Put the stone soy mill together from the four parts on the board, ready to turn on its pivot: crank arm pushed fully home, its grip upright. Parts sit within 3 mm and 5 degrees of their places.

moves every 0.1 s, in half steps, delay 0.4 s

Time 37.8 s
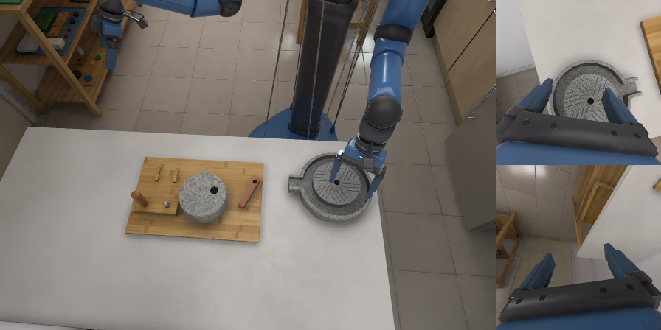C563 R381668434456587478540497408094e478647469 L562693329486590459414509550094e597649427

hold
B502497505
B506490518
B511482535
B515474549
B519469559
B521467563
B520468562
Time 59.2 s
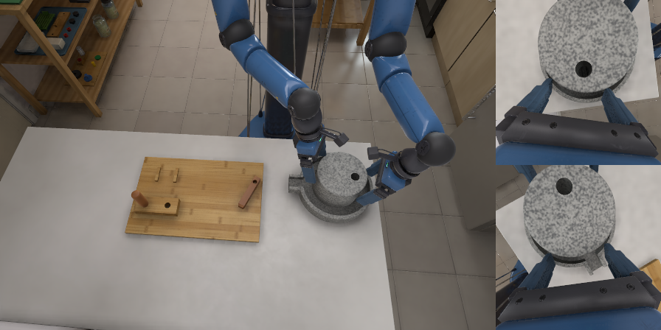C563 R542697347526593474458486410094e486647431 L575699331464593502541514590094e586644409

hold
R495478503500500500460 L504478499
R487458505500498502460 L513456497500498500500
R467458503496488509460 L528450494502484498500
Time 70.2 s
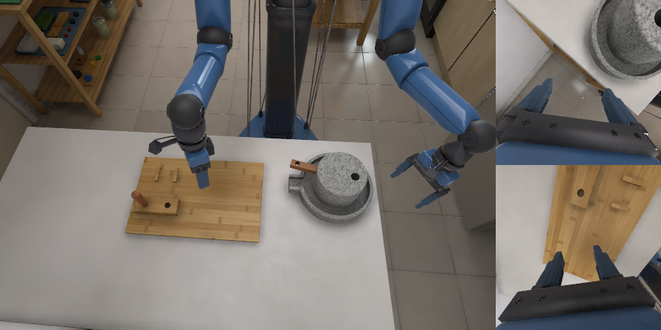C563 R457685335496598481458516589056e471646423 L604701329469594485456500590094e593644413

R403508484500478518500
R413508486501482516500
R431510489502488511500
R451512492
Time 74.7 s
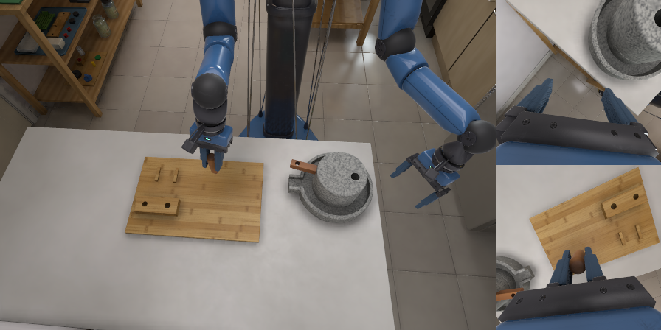C563 R472679341492596473404499527026e474648433 L604701329469594485456500590094e593644412

R608492523498474498500
R602494520498476498500
R594496518498480500500
R579500513498486500500
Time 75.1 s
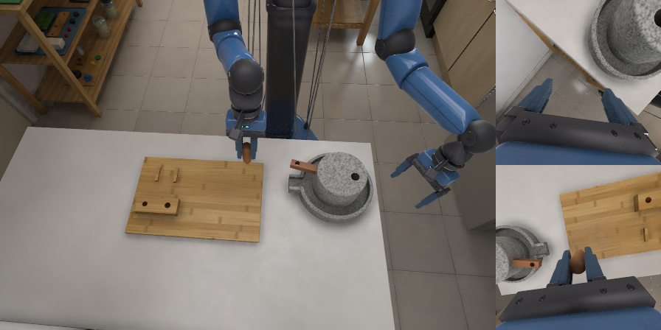C563 R495676347498596471400500505026e477649437 L604701329469594485456500590094e593644412

R560502507498490498500
R543504501
R529508498500498500500
R515506497
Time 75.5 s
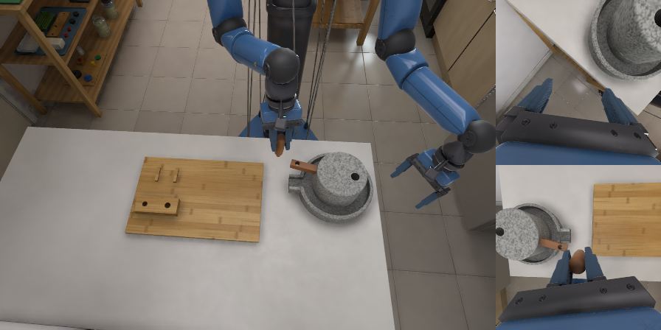C563 R514675351503595470401500490026e481648436 L604701329469594485456500590094e593644412

R504500499
hold
hold
R501500494
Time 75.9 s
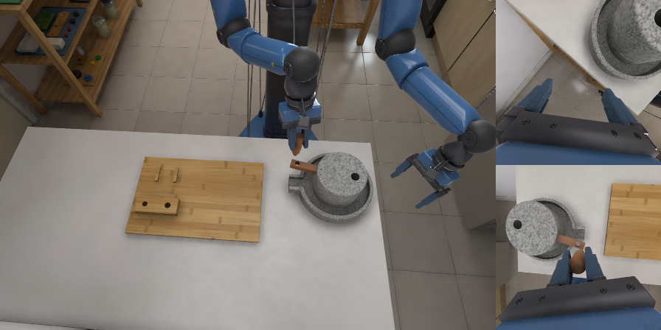C563 R527676353505595469401500483026e484648434 L604701329469594485456500590094e593644413

R503502486
R502502482
R502504482
R503508486
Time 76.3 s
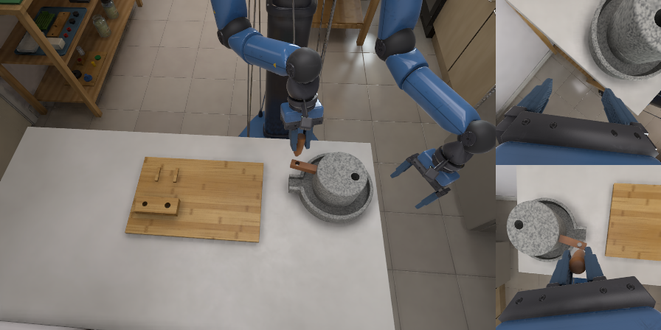C563 R528676352505595469401500483026e484648434 L604701329469594485456500590094e593644413

R502512492
R499516496
R500518500
R500520502
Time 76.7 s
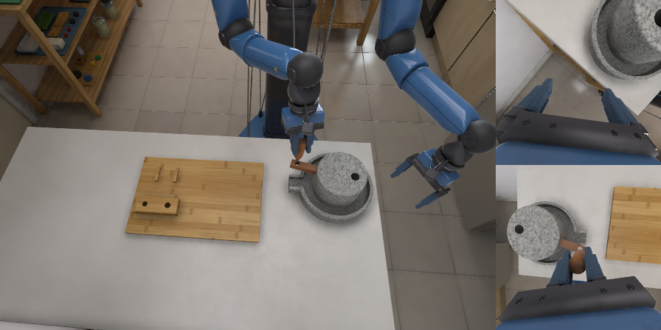C563 R528677349505595469401500483026e486647431 L604701329469594485456500590094e593644413

R500522500
R500522500
R500520500
R500512500
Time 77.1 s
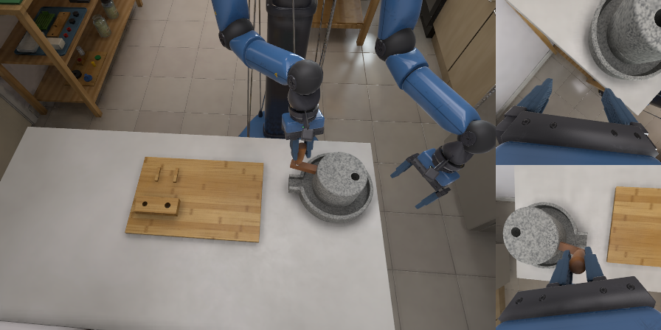C563 R529681348505595469401500483026e485647431 L604701329469594485456500590094e593644413

R500504502
hold
hold
R500504502500500500534
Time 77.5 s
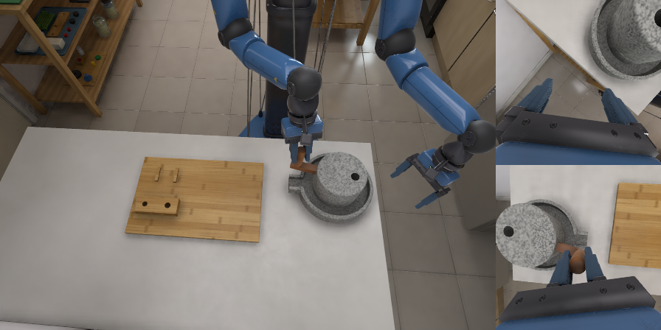C563 R529685347505595469401500483026e485647432 L604701329469594485456500590094e593644413

hold
hold
R500504500502500500500
R500502500
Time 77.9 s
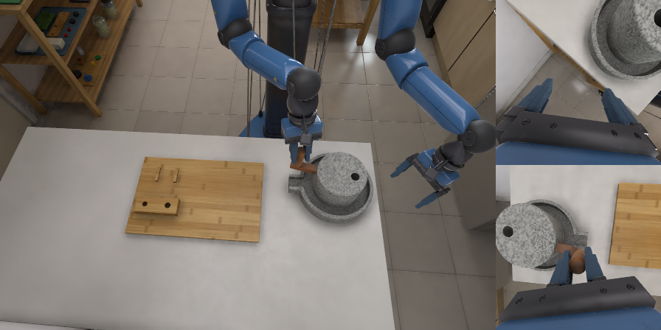C563 R529685347505595469401500483026e485647432 L604701329469594485456500590094e593644413

hold
hold
hold
R500498502
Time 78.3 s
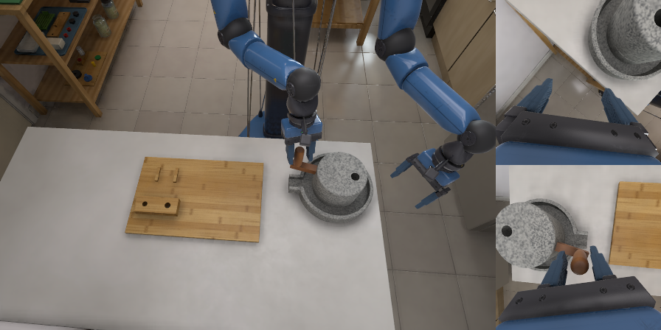C563 R529686348505595469401500483044e485647432 L604701329469594485456500590094e593644413

R498484512
R495468523
R490456539
R483452552
R479456559
R478464557
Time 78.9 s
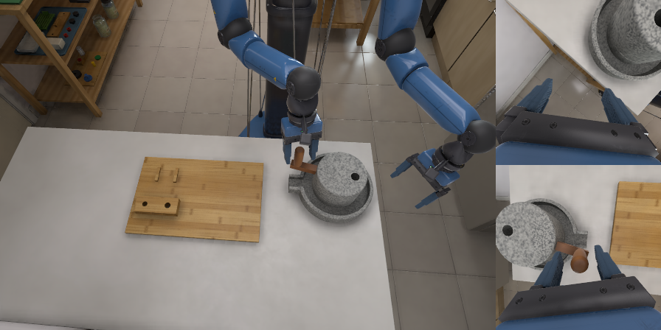C563 R528684349505595469401500483060e484648433 L604701329469594485456500590094e593644413

R482476545
R487486532
R492494517
hold
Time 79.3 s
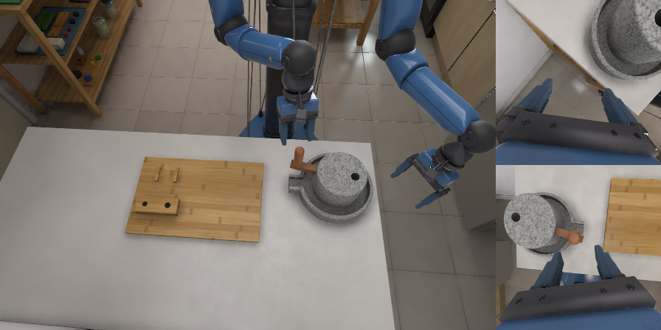C563 R525675359505595469401500483060e481649439 L604701329469594485456500590094e593644412

hold
hold
hold
hold
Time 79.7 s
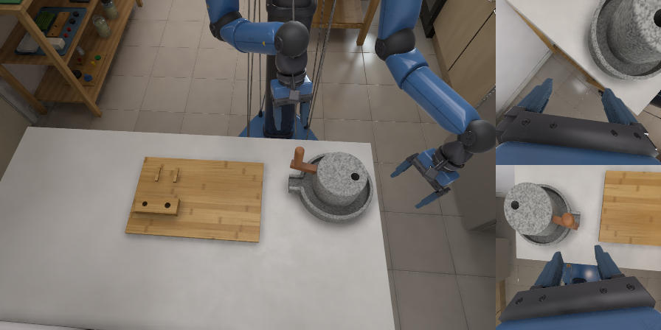C563 R522671366505595469401500483060e478649444 L604701329469594485456500590094e593644412

hold
hold
hold
hold
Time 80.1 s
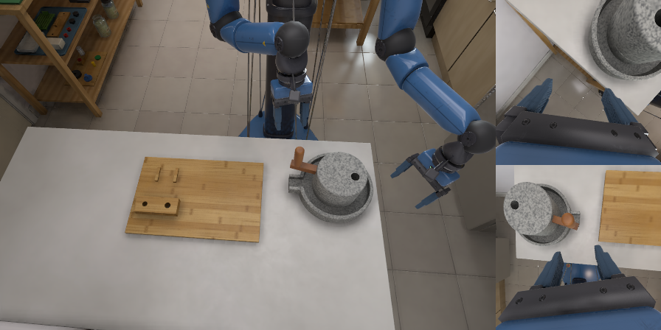C563 R522671366505595469401500483060e478649444 L604701329469594485456500590094e593644412

hold
hold
hold
hold
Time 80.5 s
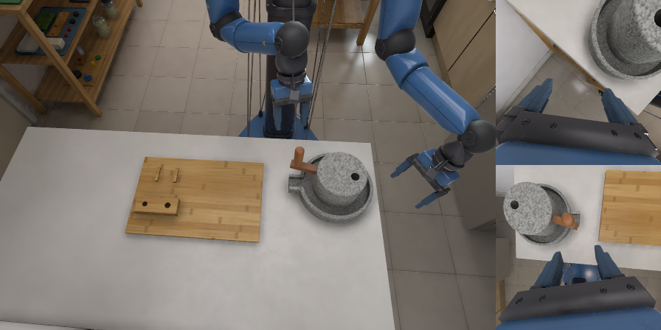C563 R522671366505595469401500483060e478649444 L604701329469594485456500590094e593644413

hold
hold
hold
hold
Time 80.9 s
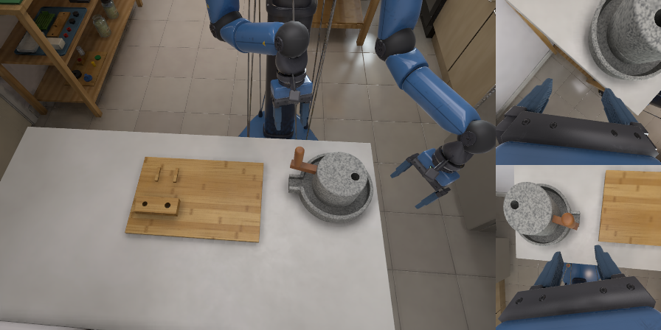C563 R522671366505595469401500483060e478649444 L604701329469594485456500590094e593644413

done
